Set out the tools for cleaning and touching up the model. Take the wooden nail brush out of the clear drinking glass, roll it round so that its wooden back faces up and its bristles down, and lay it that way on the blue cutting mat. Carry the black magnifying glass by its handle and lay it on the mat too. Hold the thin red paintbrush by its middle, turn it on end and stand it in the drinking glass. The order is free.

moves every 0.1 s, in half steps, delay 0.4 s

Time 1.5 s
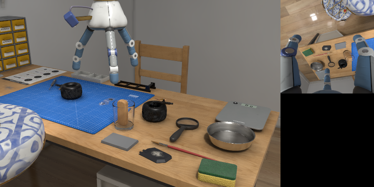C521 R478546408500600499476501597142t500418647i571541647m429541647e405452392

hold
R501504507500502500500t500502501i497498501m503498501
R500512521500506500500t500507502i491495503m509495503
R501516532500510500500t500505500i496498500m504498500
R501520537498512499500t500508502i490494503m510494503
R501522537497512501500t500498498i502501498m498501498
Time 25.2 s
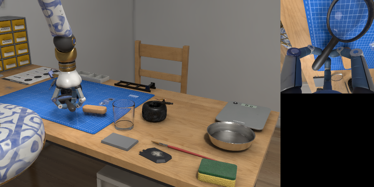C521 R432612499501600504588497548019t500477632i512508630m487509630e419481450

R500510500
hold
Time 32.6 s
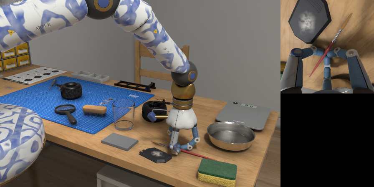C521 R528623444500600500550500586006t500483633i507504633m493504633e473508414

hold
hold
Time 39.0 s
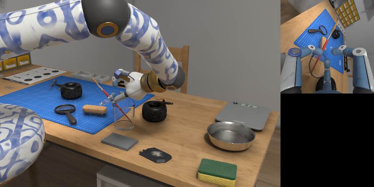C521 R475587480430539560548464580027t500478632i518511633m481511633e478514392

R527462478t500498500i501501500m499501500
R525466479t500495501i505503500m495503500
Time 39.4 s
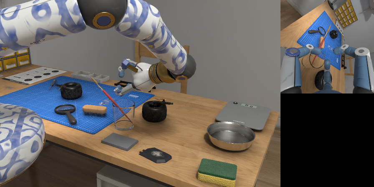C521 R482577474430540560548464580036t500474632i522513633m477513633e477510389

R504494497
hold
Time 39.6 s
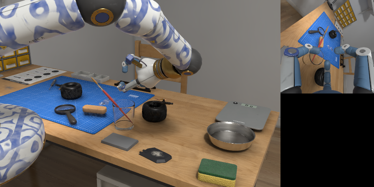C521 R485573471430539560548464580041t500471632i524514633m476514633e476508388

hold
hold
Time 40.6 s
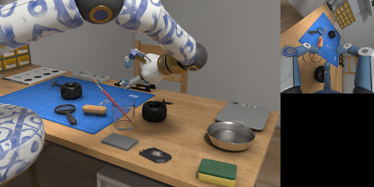C521 R487570470430539559548464580048t500468633i528516633m472516633e476507387

done
